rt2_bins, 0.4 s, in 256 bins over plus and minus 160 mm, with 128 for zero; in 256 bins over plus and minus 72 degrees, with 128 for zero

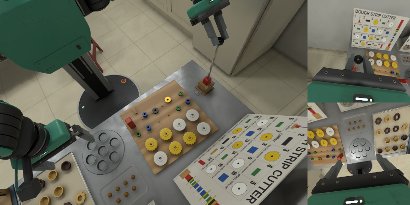R 603 -92 1047, 0 0 -100, 0 -100 0, 110. L 582 454 1066, 75 -3 -66, -4 -100 0, 27. Camera 816 95 1457, -42 15 -90, 57 81 -13

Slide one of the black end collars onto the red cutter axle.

0 128 128 128 128 128 128 0 128 129 60 128 128 128 255
